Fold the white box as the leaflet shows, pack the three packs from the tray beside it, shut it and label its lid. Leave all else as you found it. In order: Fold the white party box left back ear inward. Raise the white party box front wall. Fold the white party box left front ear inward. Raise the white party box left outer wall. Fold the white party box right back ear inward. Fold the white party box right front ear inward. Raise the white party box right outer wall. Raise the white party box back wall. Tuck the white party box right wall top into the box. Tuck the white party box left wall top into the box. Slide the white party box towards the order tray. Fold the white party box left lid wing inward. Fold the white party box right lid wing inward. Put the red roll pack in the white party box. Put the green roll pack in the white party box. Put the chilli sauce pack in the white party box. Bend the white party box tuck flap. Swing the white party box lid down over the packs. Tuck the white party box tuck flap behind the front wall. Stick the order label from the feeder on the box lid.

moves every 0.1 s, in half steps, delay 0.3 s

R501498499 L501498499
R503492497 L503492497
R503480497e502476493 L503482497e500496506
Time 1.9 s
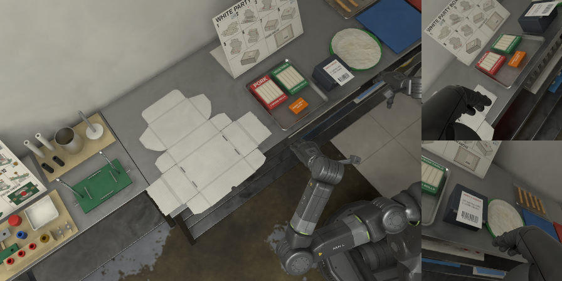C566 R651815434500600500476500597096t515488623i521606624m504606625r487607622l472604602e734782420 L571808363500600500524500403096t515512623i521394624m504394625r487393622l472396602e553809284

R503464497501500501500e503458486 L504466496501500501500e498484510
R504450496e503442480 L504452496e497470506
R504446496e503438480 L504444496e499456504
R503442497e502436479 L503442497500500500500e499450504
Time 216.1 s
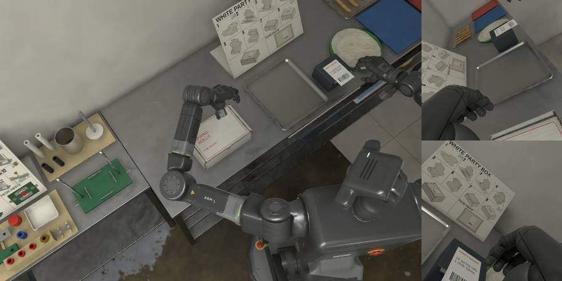C566 R635818458475590535447457573030t515524624i521569625m504570625r487570622l472572609e708790363 L502812419510599495429503429084t515502624i521404626m504404626r488403622l473403606e462785334

R507550485531500523500
R503550492529500522500
R497550503529500522500
R490546513529500522500
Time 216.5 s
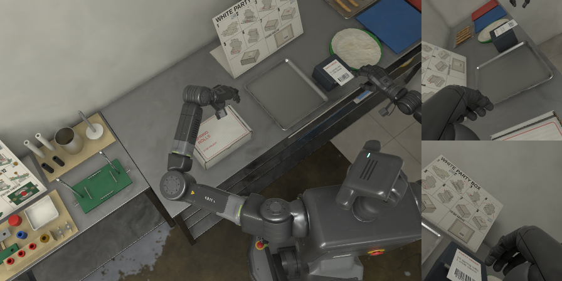C566 R637827456463576552456436562030t515524624i521569625m504570625r487570622l472572609e711796354 L502812419510599495429503429084t515502624i521404626m504404626r488403622l473403606e462785334

R484542518527500519500
R483532522522500514500
R481516524
R480506525
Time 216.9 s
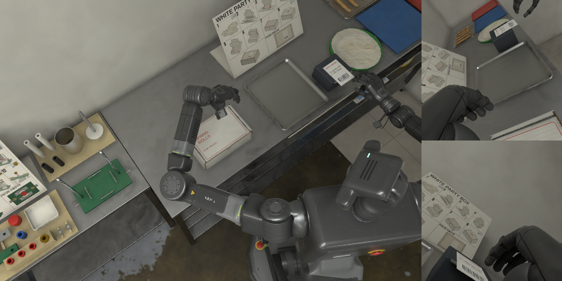C566 R635837457452558566467418547030t515524624i521569625m504570625r487570622l472572609e707807351 L502812419510599495429503429084t515502624i521404626m504404626r488403622l473403606e462785334

R480498528
R483500525500500500500
R490498515
hold
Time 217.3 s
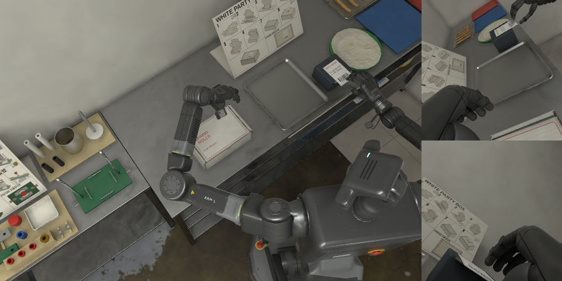C566 R631840463450550570471414541030t515524624i521569625m504570625r487570622l472572609e699812356 L502812419510599495429503429084t515502624i521404626m504404626r488403622l473403606e462785334

hold
hold
hold
hold
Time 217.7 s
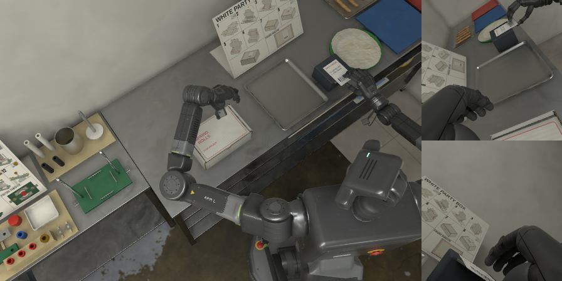C566 R629840466450550570471413541030t515524624i521569625m504570625r487570622l472572609e696813359 L502812419510599495429503429084t515502624i521404626m504404626r488403622l473403606e462785334

hold
R503498500
hold
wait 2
Rt500504500i500496500m500496500r500495500l500495500
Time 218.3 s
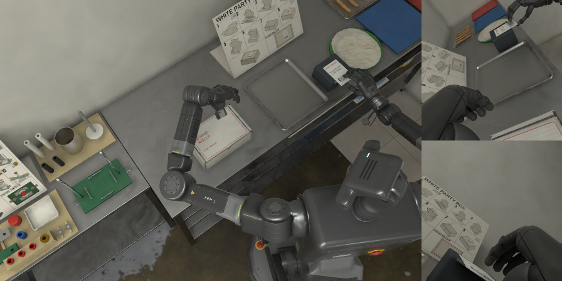C566 R629841466450550570471414541030t515524624i521569625m504570625r487570622l472572609e696813359 L502812419510599495429503429084t515502624i521404626m504404626r488403622l473403606e462785334

hold
Rt500504500i500495500m500496500r500495500l500495500
Rt500504500i500495500m500496500r500495500l500495500
Ri500495500m500496500r500495500l500495500
Rt500503500i500495500m500496500r500495500l500495500
Rt500503500i500495500m500495500r500495500l500495500
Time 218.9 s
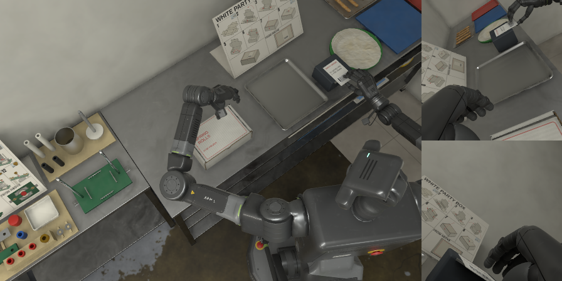C566 R629841466450550570471414541022t515528624i521565625m504565625r487565622l472566609e696813359 L502812419510599495429503429084t515502624i521404626m504404626r488403622l473403606e462785334

Rt500503500i500495500m500495500r500495500l500495500
Rt500504500i500495500m500495500r500495500l500495500
Rt500504500i500495500m500495500r500494500l500495500
Rt500504500i500495500m500495500r500495500l500495500
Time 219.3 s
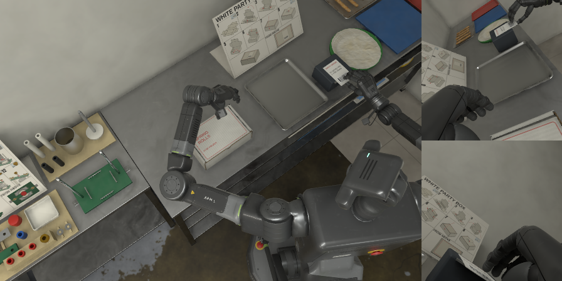C566 R629841466450550570471414541014t515531624i521559625m504561625r487559622l472561609e696813359 L502812419510599495429503429084t515502624i521404626m504404626r488403622l473403606e462785334

Rt500504500i500496500m500495500
Rt500504500i500498500m500496500
Rt500505500m500499500
Rt500504499i500496499m500499499r500497500l500497500
